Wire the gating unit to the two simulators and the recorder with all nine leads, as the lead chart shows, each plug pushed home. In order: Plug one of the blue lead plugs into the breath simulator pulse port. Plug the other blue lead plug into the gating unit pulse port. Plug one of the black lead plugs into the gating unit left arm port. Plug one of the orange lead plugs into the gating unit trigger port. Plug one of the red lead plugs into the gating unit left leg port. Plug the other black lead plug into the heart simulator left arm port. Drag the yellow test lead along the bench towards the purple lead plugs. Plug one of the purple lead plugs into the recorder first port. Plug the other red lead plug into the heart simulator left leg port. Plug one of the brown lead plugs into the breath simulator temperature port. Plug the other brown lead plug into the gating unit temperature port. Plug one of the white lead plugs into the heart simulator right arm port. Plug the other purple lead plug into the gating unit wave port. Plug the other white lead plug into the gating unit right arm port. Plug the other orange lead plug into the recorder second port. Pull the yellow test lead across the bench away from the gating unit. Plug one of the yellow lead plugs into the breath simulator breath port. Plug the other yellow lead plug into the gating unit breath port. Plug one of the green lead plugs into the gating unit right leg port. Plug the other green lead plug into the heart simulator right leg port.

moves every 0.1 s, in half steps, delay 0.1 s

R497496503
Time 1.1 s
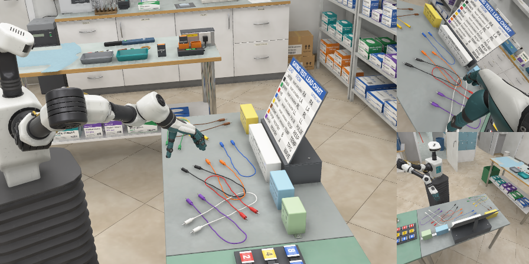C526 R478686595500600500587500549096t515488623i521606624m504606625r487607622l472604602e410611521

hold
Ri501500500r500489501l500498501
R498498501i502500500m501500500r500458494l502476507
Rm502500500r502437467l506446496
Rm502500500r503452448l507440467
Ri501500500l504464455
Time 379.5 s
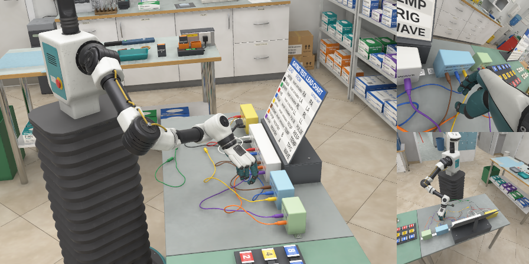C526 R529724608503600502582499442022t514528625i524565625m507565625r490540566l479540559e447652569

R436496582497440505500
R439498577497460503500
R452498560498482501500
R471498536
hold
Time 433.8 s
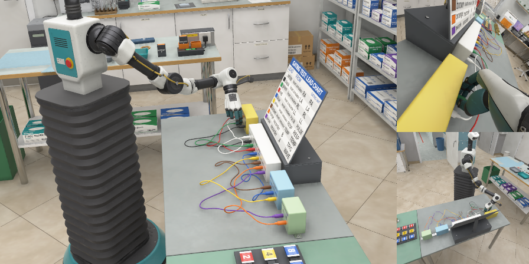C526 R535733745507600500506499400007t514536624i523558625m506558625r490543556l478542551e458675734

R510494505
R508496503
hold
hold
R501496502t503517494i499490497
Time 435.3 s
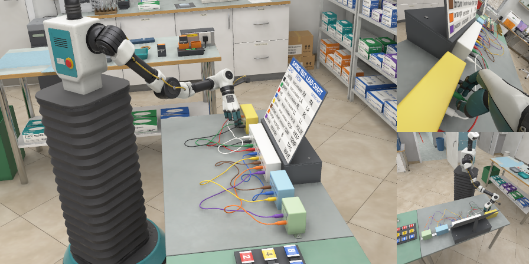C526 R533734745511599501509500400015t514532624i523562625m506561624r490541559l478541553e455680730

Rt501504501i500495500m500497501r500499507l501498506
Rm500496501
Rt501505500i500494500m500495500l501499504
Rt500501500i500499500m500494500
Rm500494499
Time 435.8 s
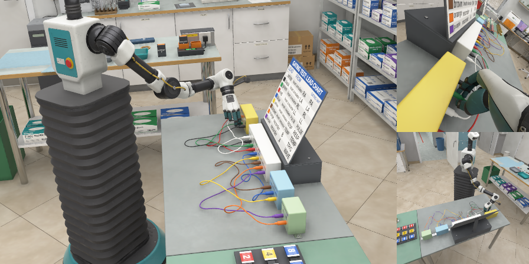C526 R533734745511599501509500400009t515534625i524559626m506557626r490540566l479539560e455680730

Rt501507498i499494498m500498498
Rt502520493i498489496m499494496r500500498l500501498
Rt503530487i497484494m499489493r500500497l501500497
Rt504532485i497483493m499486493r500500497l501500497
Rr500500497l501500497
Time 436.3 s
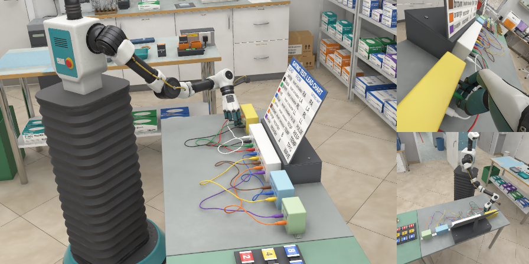C526 R533734745511599501509500400006t515536624i524558626m506555625r490540564l479539557e455680730

R500496500r500500497
R504496502i496482493m499486492r500500497l500500498
R510494505t504531486r500500497l500500498
R514494507
R518494508r500501497l500501498
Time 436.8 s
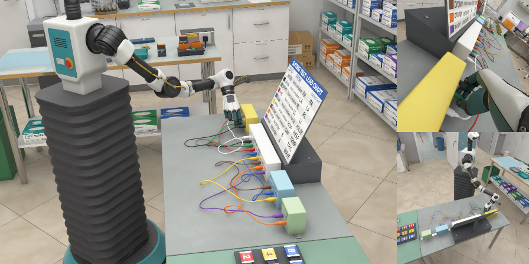C526 R533734745511599500509499400005t514536624i525558626m505555625r490540559l479539553e456678732

R522494510
R523494512
R523494512502498496500m500485492r499501499l500501499
R523494512
hold
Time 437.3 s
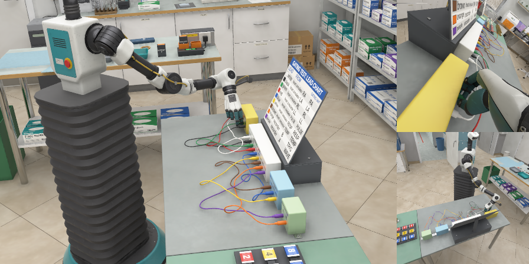C526 R535734745510599500508499400005t512537624i525558626m505556625r490542557l478541551e458676734

Rr500501499l500501499
hold
hold
R507494505502498499500t506528488i496484493m500487493l500500501
R498496501500500500500t505514494i497492496m500495496r500499502l500500503
R497496500t503498499i499502498m500505499r500498505l501498506
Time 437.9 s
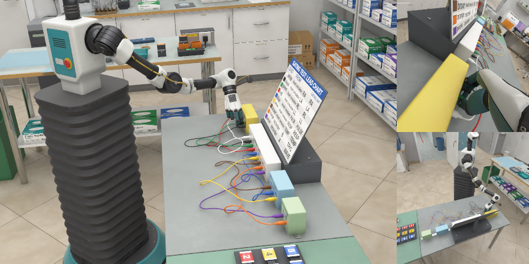C526 R535734745510599500508500400006t512537624i525558626m506556625r490543556l478542551e457676734

R496492501t502492500i500506499m500508500r500498509l501498507
R487472501500498500500t503491501i500506500m501508501l500499503
R475446498500492500500t501494501l500500502
R464430495498474504500i499501500m500501500l500500501
R459424493499456508500t500501500r500500501
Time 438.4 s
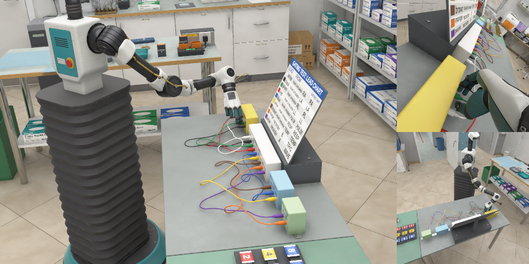C526 R533727745510600500512499401022t515528624i524565625m507565625r490540565l478540558e454681728

R464432495498446513500t500501500
R468444496496446511500l501499501
R475458498495454510500
R480468499497468505500
R487480501498484504500
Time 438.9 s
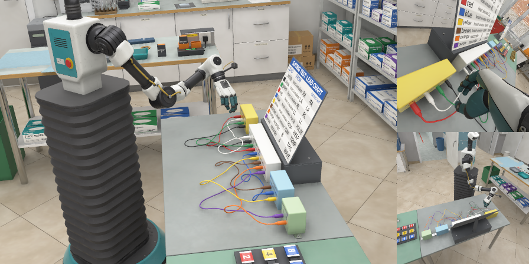C526 R524714744501600500551500414021t515529624i523565625m506565625r490540566l479539559e449687717

hold
R497496500
hold
hold
R526498493t500487500i500512500m500512500
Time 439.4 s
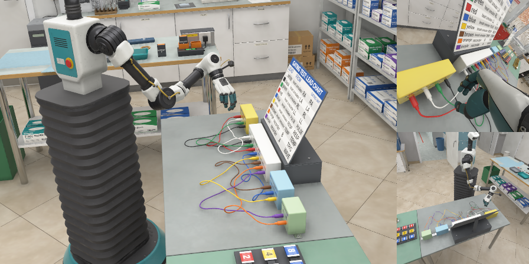C526 R523712744500600500555500416021t515529624i523565625m506565625r490540566l479539559e449687717

R549496489500496500500t500475500i500524500m500524500
R541492496500482500500t500467500i500533500m500533500
R507492505500468500500t500473499i500526500m500529500
R455492500502460499500t500483498
R410490485500456497500i500506498
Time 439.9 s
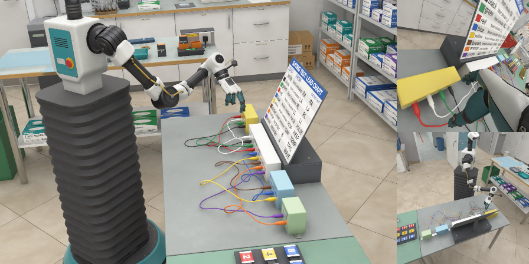C526 R528712744499600500569500428096t515490624i524603625m506605626r490540566l479539559e451687712

R382490483500456497500i500503499
R372492493500458500500
R377494501501456502500
R385494505500450503500
R406494502498454501500
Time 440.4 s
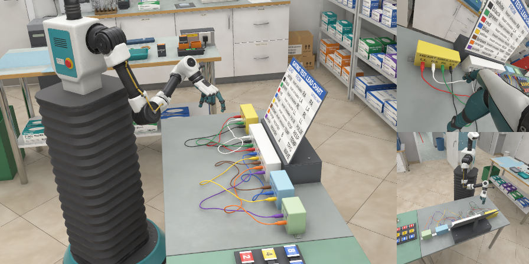C526 R499710741500600500592500460096t515488623i524606624m506606626r490540566l479539559e429696695

R426494498500464500500
R456496498500480500500
R482496500
hold
hold
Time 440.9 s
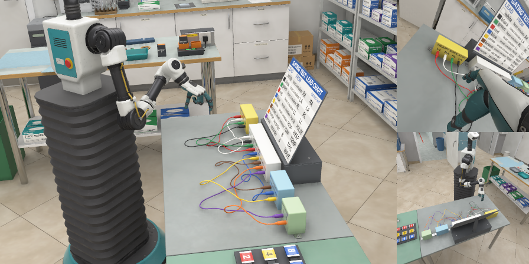C526 R489710741500600500597499476096t515488623i524606624m506606626r490540566l479539559e419698691

hold
R497498503
hold
hold
hold
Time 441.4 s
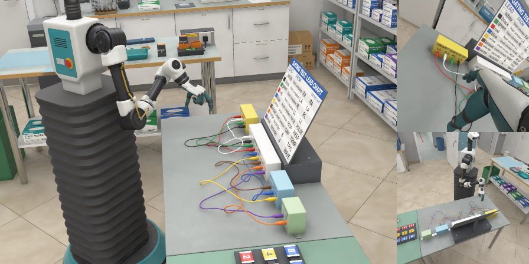C526 R488710741500600500597500476096t515488623i524606624m506606626r490540566l479539559e419698692

hold
hold
hold
hold
hold
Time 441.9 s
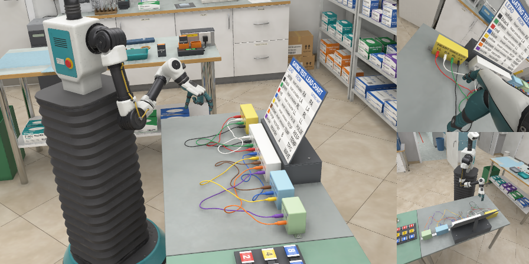C526 R489710741500600500597500476096t515488623i524606624m506606626r490540566l479539559e419698692

hold
hold
hold
hold
hold
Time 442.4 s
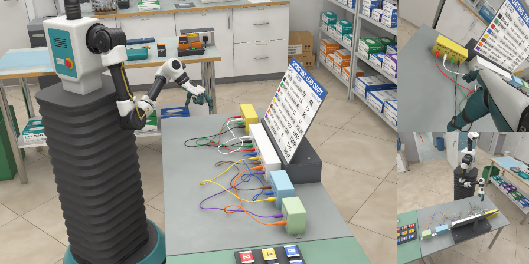C526 R489710741500600500597500476096t515488623i524606624m506606626r490540566l479539559e419698692

done
